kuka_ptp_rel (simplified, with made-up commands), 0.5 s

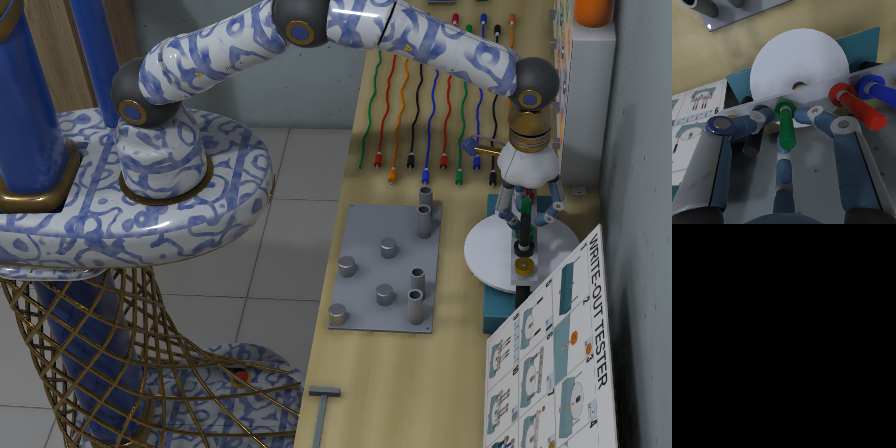R joints 14 52 6 62 -4 66 -49, 651 -102 164, 1 2 -100, 75 66 2, 28, tips 0 -22 146, 19 11 146, -19 11 147. Torso joints 574. Base. Camera 544 -1331 1302, -11 72 -68, 99 8 -7

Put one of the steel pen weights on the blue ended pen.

PTP_REL {A1 -0.01, A2 -1.72, A3 0.14, A4 -2.30, A5 0.13, A6 4.01, A7 -0.06}
GRIP(39.4)
SET_thumb({thumb_x 0.0, thumb_y -6.4, thumb_z 0.1})
SET_index({index_x 6.1, index_y 4.6, index_z 0.0})
SET_middle({middle_x -5.5, middle_y 2.8, middle_z 0.0})
